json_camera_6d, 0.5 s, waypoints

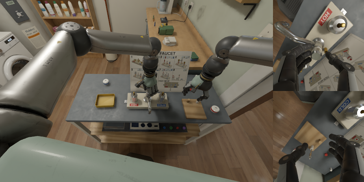R 334 25 630, 0 60 80, -71 -57 42, 59, tips 0 -39 145, 23 37 146, 0 38 147, -23 37 147. L 75 2 692, 4 63 78, -55 -64 54, 39, tips 0 29 145, 23 -27 147, 0 -28 147, -23 -27 146. Base. Head 11 53. Camera 680, 0 -60 -80
{"right": {"position": [0.334, 0.025, 0.630], "rotation": [-0.708, 0.563, -0.427, -0.706, -0.566, 0.425], "gripper": 0.059, "thumb": [0.000, -0.039, 0.145], "index": [0.023, 0.037, 0.146], "middle": [0.000, 0.038, 0.147], "ring": [-0.023, 0.037, 0.147]}, "left": {"position": [0.075, 0.002, 0.692], "rotation": [-0.837, 0.444, -0.320, -0.546, -0.639, 0.542], "gripper": 0.039, "thumb": [0.000, 0.029, 0.145], "index": [0.023, -0.027, 0.147], "middle": [0.000, -0.028, 0.147], "ring": [-0.023, -0.027, 0.146]}, "base": [0.000, 0.000, 0.000], "head": [0.193, 0.926]}

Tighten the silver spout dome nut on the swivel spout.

{"right": {"position": [0.333, 0.025, 0.631], "rotation": [-0.708, 0.563, -0.427, -0.707, -0.565, 0.426], "gripper": 0.059, "thumb": [0.000, -0.039, 0.145], "index": [0.023, 0.038, 0.147], "middle": [0.000, 0.038, 0.146], "ring": [-0.023, 0.038, 0.147]}, "left": {"position": [0.072, 0.006, 0.689], "rotation": [0.132, 0.798, -0.588, -0.989, 0.145, -0.026], "gripper": 0.038, "thumb": [0.000, 0.029, 0.145], "index": [0.023, -0.027, 0.147], "middle": [0.000, -0.027, 0.147], "ring": [-0.023, -0.026, 0.146]}, "base": [0.000, 0.000, 0.000], "head": [0.192, 0.926]}
